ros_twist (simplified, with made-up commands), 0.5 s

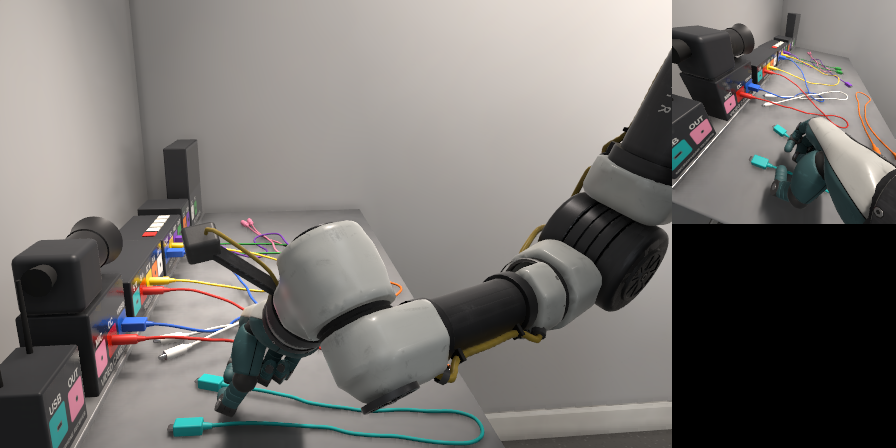R 375 -480 821, 39 -26 -88, -55 -83 0, 11, tips 18 28 106, 17 66 108, 6 43 74, -10 40 66, -21 39 59. Base. Camera 576 -27 1132, -58 -77 -26, -80 60 0

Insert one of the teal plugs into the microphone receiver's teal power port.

twist: {linear: {x: 0.005, y: -0.003, z: -0.009}, angular: {x: 0.01, y: 0.00, z: 0.01}}
gripper: {position: 0.011}
thumb: {thumb_x: 0.000, thumb_y: 0.000, thumb_z: 0.000}
index: {index_x: 0.000, index_y: 0.000, index_z: 0.000}
middle: {middle_x: 0.000, middle_y: 0.000, middle_z: 0.000}
ring: {ring_x: 0.000, ring_y: 0.000, ring_z: 0.000}
little: {little_x: 0.000, little_y: 0.000, little_z: 0.000}
cmd_vel: {linear: {x: 0.000, y: 0.000}, angular: {z: 0.000}}
